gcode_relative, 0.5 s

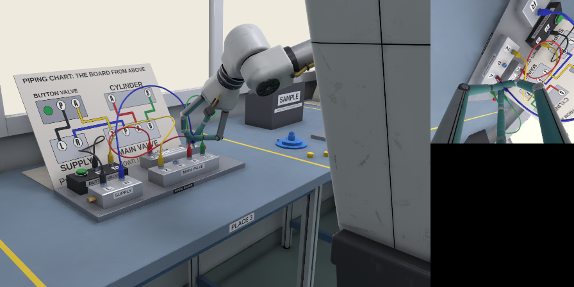R 665 -322 918, 65 -5 -76, 76 8 64, 2, tips 0 -4 195, 9 2 197, -9 2 197. Base. Camera -70 268 1187, 71 -64 -29, -67 -75 1

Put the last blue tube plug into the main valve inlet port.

G91 G1 X18.4 Y27.7 Z-17.0 A3.0 B-5.2 C-3.2 S14.1
